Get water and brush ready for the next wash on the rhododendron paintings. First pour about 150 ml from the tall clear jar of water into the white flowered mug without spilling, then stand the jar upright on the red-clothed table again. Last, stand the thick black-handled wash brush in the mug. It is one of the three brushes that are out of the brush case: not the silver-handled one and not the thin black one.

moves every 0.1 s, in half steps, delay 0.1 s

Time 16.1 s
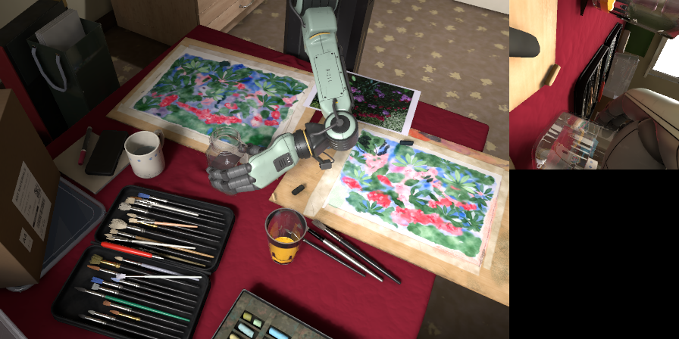C551 R487688407420537547450502414093t520500649i527613650m505612650r483613645e536624483

R520478487498500501500
R535460480497500502500t500496500i500503500m500503500r500504500
R543442474t500495500i500504500m500504500r500505500
R544434476498500501500t500497500r500503500
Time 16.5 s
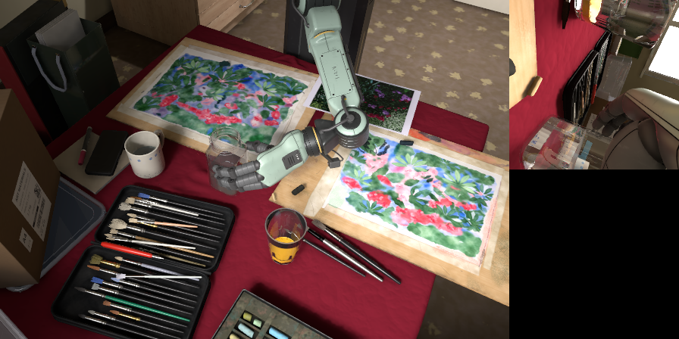C551 R494679402420537546450501413101t520496649i527616650m505616650r483617645e538624482

R538432477t500496500i500504500m500505500r500504500
R531440482
R523454485t500497500i500503500m500503500r501504500
R513474491
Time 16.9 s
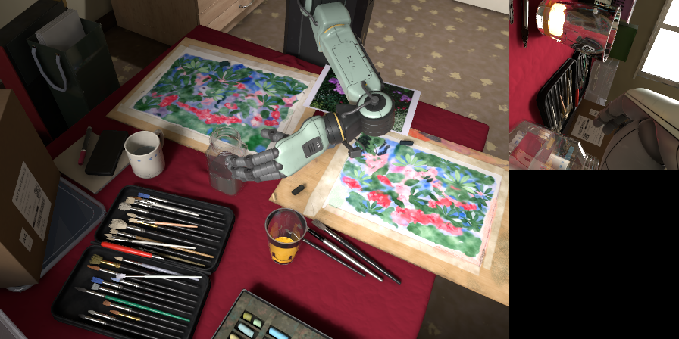C551 R501666398420538546450500413110t519491649i527621650m505621650r483621646e540623481

R505490497r500501500
hold
hold
hold
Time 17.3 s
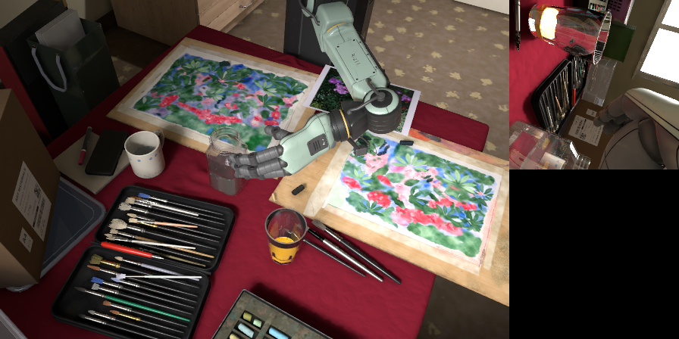C551 R502665398420537546450500413112t519491649i527621650m505621650r484622646e541623480

Ri498501500m500493499r500499500
Rt500498499i496502499m500466492r500478499
Rt500497499i494502499m501440467r501441481
Rt500496499i494502499m502444450r502432452
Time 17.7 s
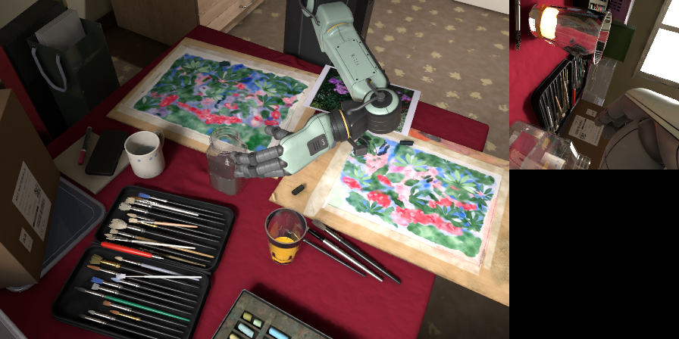C551 R502665398420537546450500413094t519489648i524621650m509584640r484594643e541623480

Ri497504498m499469455r503454438
Ri497508497m500487471
Ri498504498m501498492
Rm501499494r500500495
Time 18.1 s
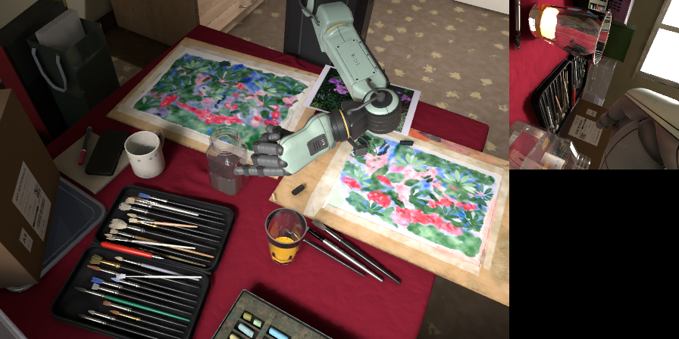C551 R502665398420537546450500413081t519487647i521621650m507553593r487548582e541623480

R502498499499500498500t500502501i498499500
R513498491496502493500t500505501i499496500
R526498481491502489500t500508501i499493500m500500499
R537498469486504483500t500511501i500493499
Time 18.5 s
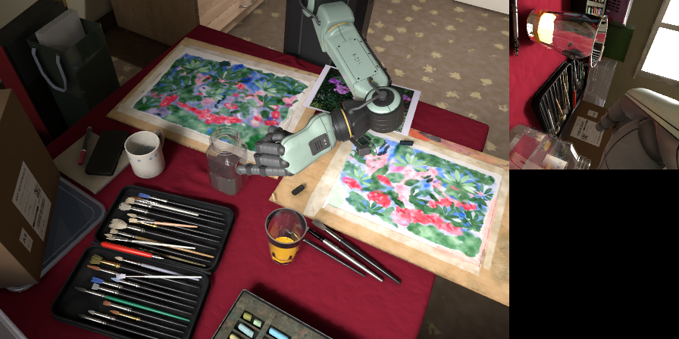C551 R505665396422542546449499414074t519491648i519614652m508552590r486548580e541622479

R547498462480504477500t500510500
R552498459478504474500t500507499i500495499
R554498458477506472500t500505499i500493500
R554498458477506472500t500507500i500491496
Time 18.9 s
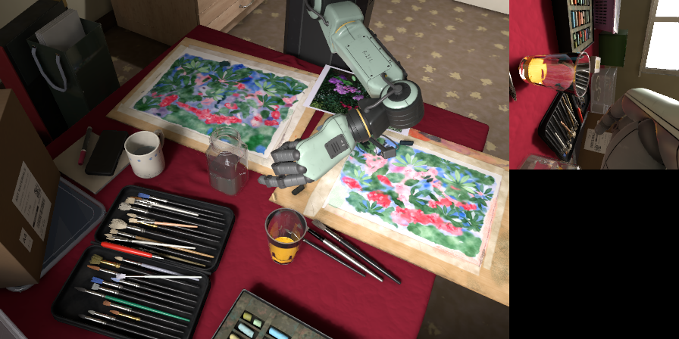C551 R516666387433563540445496416058t519502649i519606650m508553589r486548580e544620473

R554498458477504472500t500509499i500490490
R554500458477504472500t500510495i501490485
R554500458477506472500t501511487i502491484
R554502458477506472500t502511483i502491491
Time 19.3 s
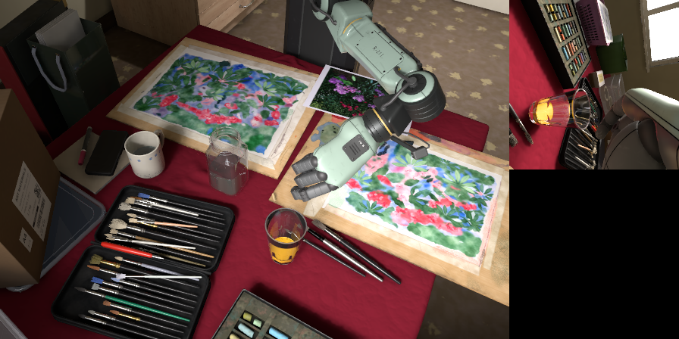C551 R529667377450581530441493420038t520515644i521591635m508553589r486548580e546618468

R552506459477504472500t502508485i502491496
R554510458477504472500t501508492i501490500
R553514460477504472500t500509497i501489500
R553518460477504472500t500509499i500495500
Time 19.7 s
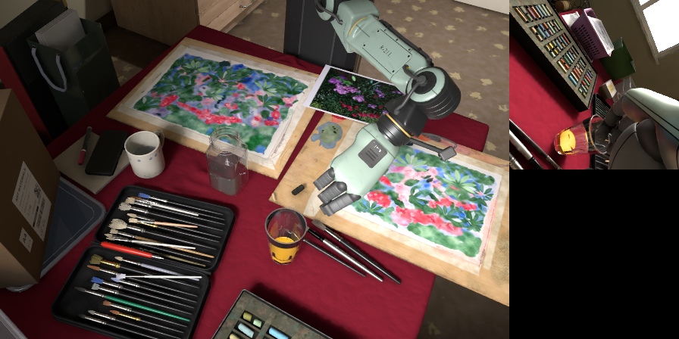C551 R542669367469594516437492423020t522527629i523579631m508553589r486548580e548616465

R555524459476504470500i501496499
R552528459477506472500t500506500
R550532460477506472500t500503500
R552536459477504472500t501502498i501494498m500500499r500501498
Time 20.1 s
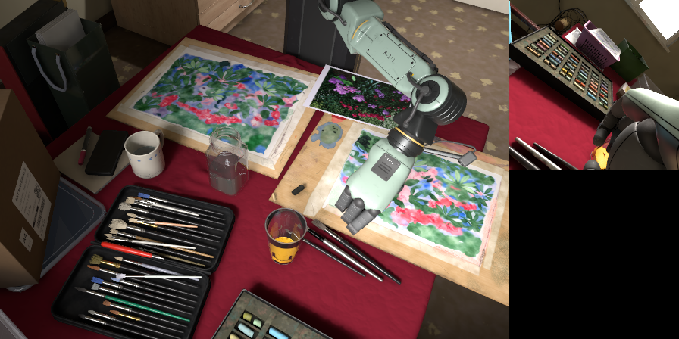C551 R554676357489599501432493427010t522535629i524576630m508553589r486548580e549615463

R551538461477504472500t501498500i500499500m500500501r500501500
R548536464478504474500t500502500m500500501
R541532468480504477500t500505499i500497499m500500499r501500500
R532524476483502482500t501512495i502490495m500499496r500500496
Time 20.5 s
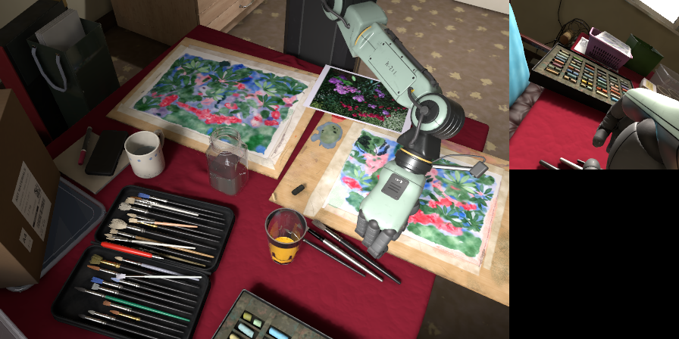C551 R566684348508599485428496430007t522537628i524573630m508553590r487549580e551613460

R522518483487502487500t500501501i500502501m499500500r500499500
R512510492m500500502
Rt499495503
hold
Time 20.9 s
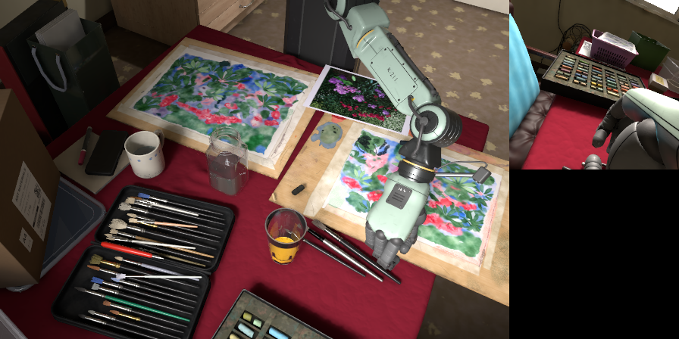C551 R569686346513597480427496431006t522538629i524575631m508552590r487548580e552612460

hold
hold
hold
R500510500e500510500
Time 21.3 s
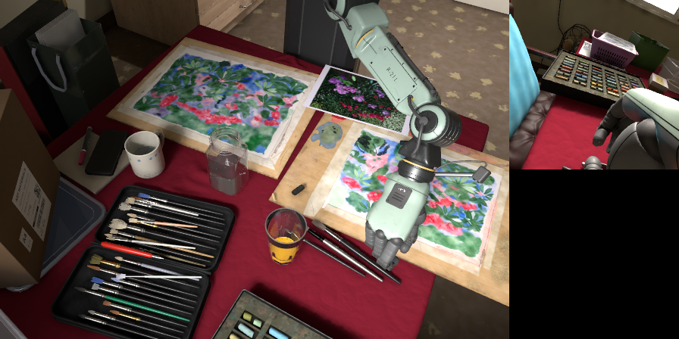C551 R569686346513597480427496431007t522538629i524575631m508552590r487548580e552612460

R500526500e500526500
R500536500e498538501
R499532498e498536501
R500520500e498522501
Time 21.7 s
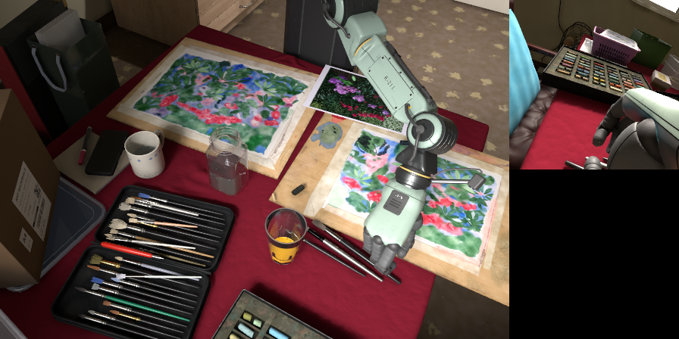C551 R569693346513597480427496431007t522538629i524575631m508552590r487548580e552619460

hold
hold
hold
hold
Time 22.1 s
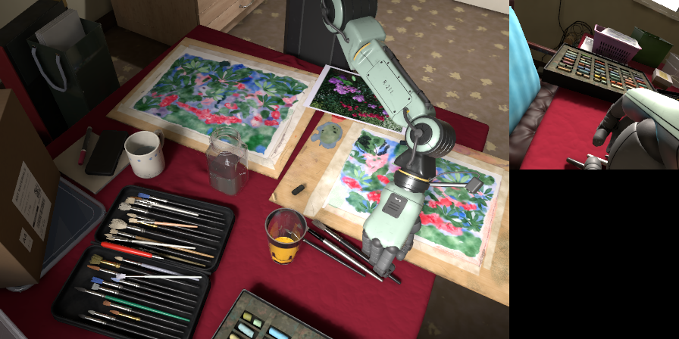C551 R569693346513597480427496431007t522538629i524575631m508552590r487548580e552620460

R501516494
R503532491
R504540488
R506538487
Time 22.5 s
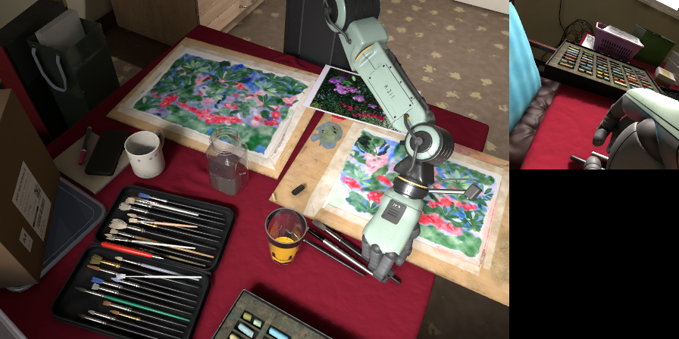C551 R570699344513597480427496431007t522538629i524575631m508552590r487548580e553617456

R504532492
R502524496
R502520499
R500518500
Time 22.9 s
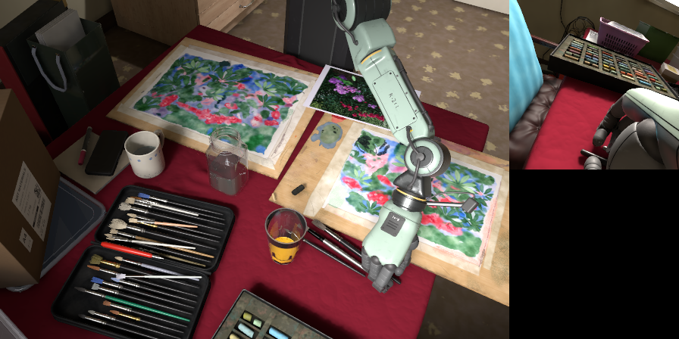C551 R571705343513597480427496431007t522538629i524575631m508552590r487548580e555612450

hold
hold
Rt500502501i500498500
Rt500505501i500495500
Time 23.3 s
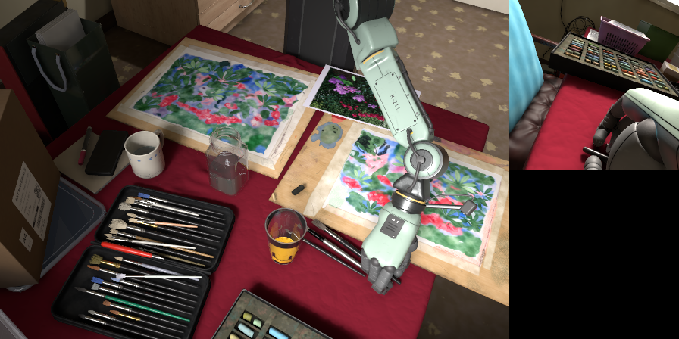C551 R571706343514597480427496431006t522538628i524575631m508552590r487548580e556611449

Ri500495500
Ri500495500
Ri501495500
Rt500502501i501495500
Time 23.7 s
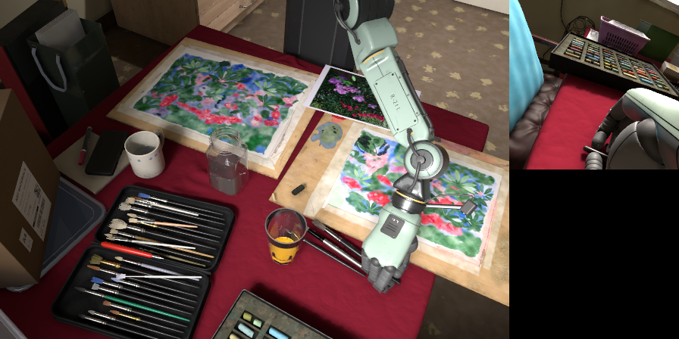C551 R571706343514597480427496431000t523543628i524569631m508552590r487548580e556611449

Ri501495500
Rt500500499i500498498m500500499
R498506501t500503498i500496497m500500497r500501497
Rt500506496i501494495m500499496r500500496
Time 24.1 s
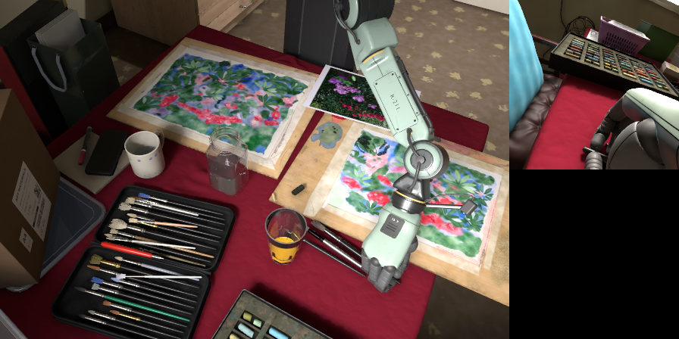C551 R571706343514597480427496431000t523543628i525566630m508552589r487548579e556611448

Rm500500496
Rt500507498i501493497m500500496r500500497
Rm500500496r500500497
Rm500500496r500500497
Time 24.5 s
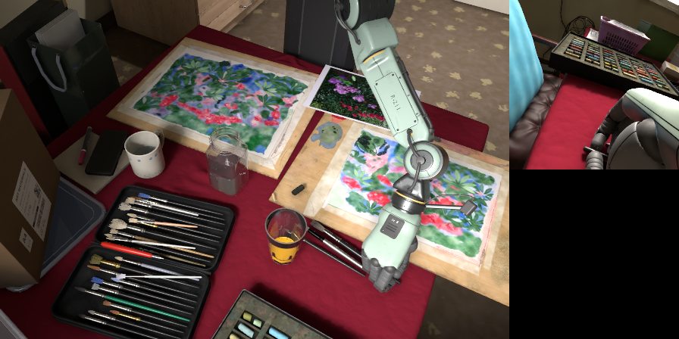C551 R571706343514597480427496431000t523544627i525565630m508552584r487548574e556611448

Rt501507498m500500496r500501497
R498502501m500500496r500501497
R498490501
R497476502t501507497m500501497r500501497
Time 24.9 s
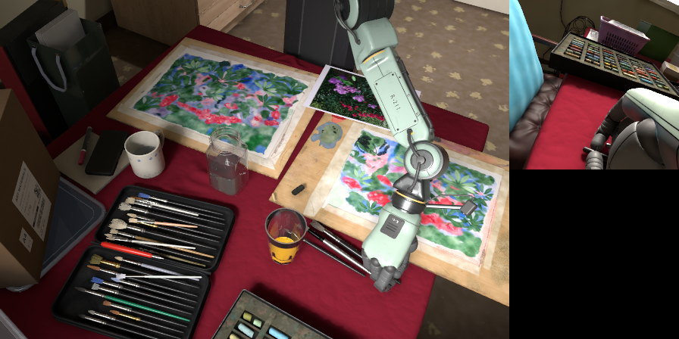C551 R571706343513597480427496431000t523545628i525565631m508552579r487549571e556612450

R495458503
R493446507
R489434509t501508497i502492496m500501499r500502498
R488424510
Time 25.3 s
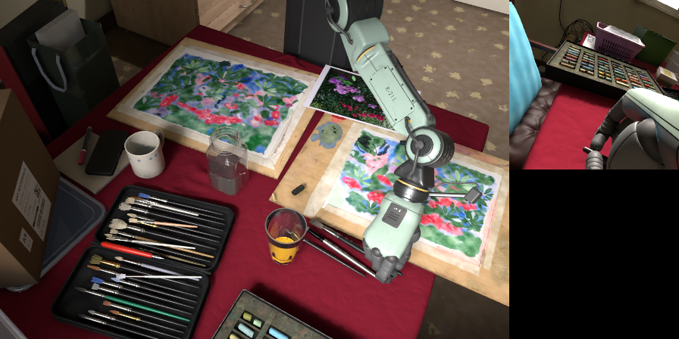C551 R569694344513597479427495431000t523545628i525565631m508553577r486551568e552619458

R489430509
R491444508
R494466506
hold
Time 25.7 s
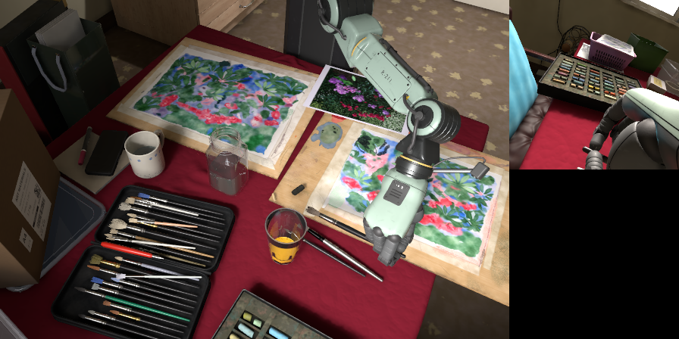C551 R567682346514597479427496431000t523545628i526565631m508554576r486552567e550622463

Rt501506497i500493496m500500499
Rt501504498i500495497
R499498498t501502499i500496498r500500501
R486482504499502498500m500500501r500499501
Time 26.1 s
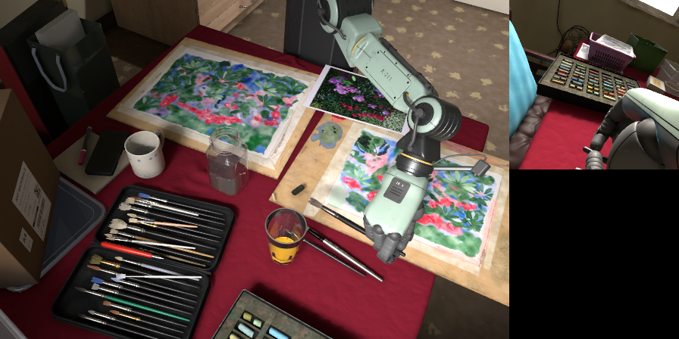C551 R567682346513597480427496431000t523545628i525565631m508554575r486552567e550622462

R468460514497504495500m500500502
R452442522493504493500t500504498r500499501
R443430526492504491500t500505498i501495497
R438422526492504491500m500500499r500501500
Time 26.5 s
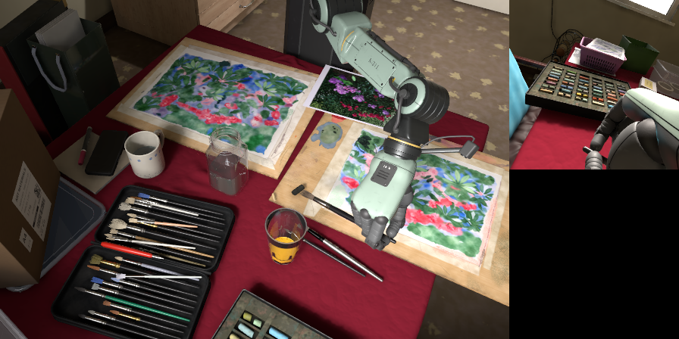C551 R558670350518595475425496434000t523545628i525565631m508554577r486551569e544626470

R437422525492504491500t501506497i501494496r500501499
R435422526493504493500t501507497i501493496
R435422526493506493500t501508496i501492495
R437422527492506491500
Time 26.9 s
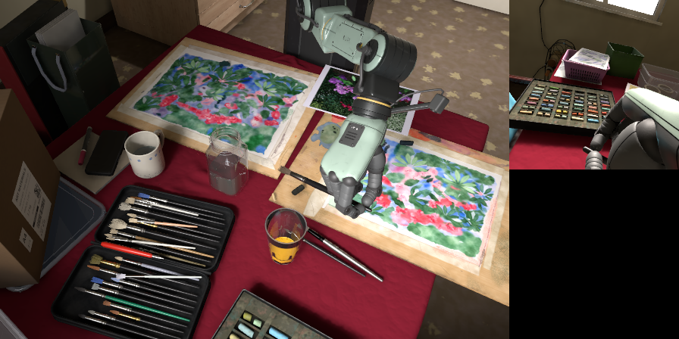C551 R544652355523592468423497437000t523545628i525565631m508554576r486552568e538629477

R437422527492504491500
R435422526490504492500
R433424525490506492500
R427432531491506489500
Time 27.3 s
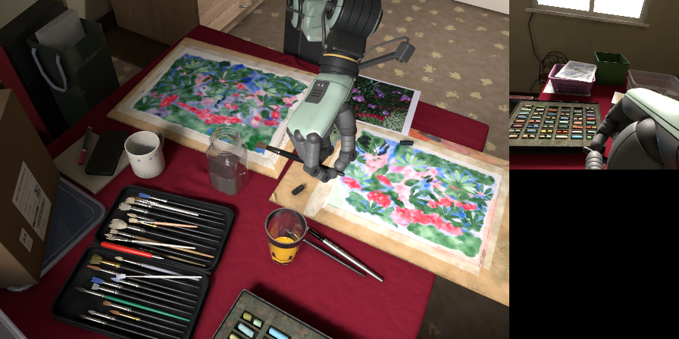C551 R530635361527587460420497440000t523545628i525565631m508554576r486552568e534631480

R421438533490506488500
R417448533488508489500
R413458536487508487500t501507497i501493496
R408468539487508487500
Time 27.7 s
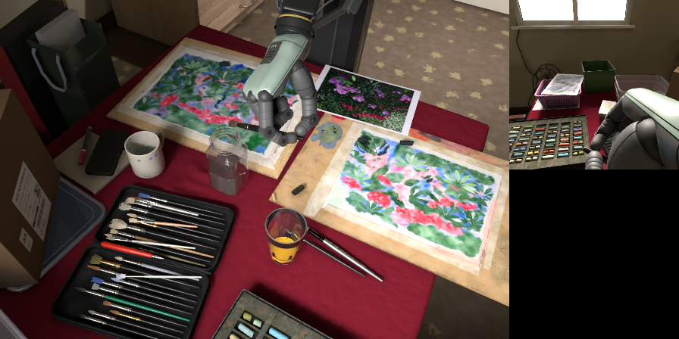C551 R512623368533580450417500444000t523545628i525565631m508554576r486552568e528632484

R407476540486508485500t501505498i501494497
R405486541486508485500t501503499i501496498
R403494542484510487500
R403498542484510487500m500500501r500499501
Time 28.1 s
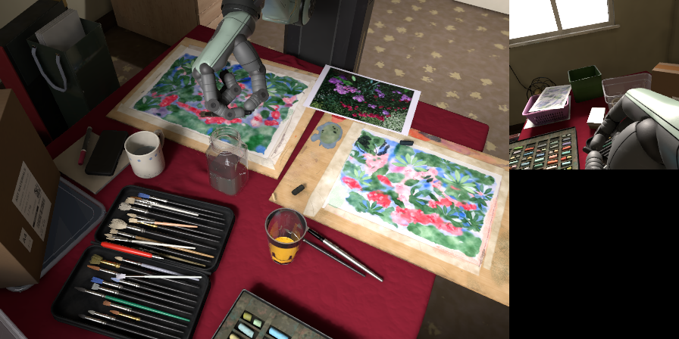C551 R491619377538570440414503449000t523545628i525565631m508554576r486552568e523633491

R403502542485508484500
R404510539486508485500
R404520539487508487500
R408534539488508489500t501504498i501495497
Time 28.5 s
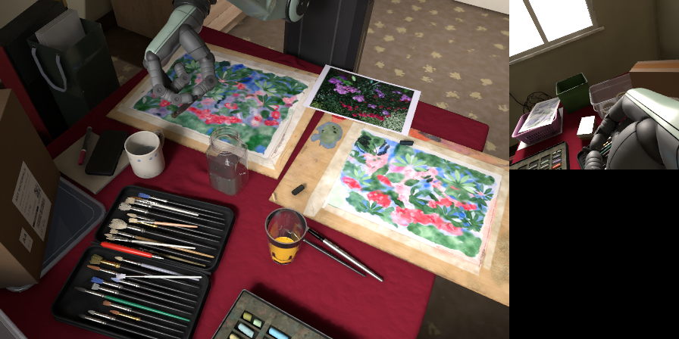C551 R470620385542558430412508453000t523545628i525565632m508554577r486551568e520634497

R413542538489508491500t501505498r500501500
R422546534490508492500i501494496m500500499r500501499
R430544529493506493500t501506497i501493495
R445536522494504494500t501507497i501492495
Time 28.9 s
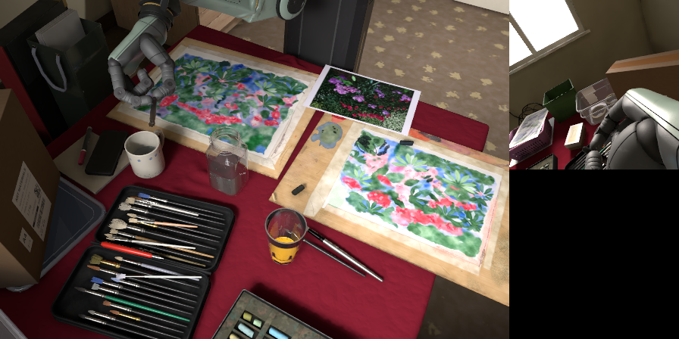C551 R453629392543550424411511456000t523545628i525565631m508554576r486552568e518634500

R461526516496504498500
R479514509
R495504503
R500500500
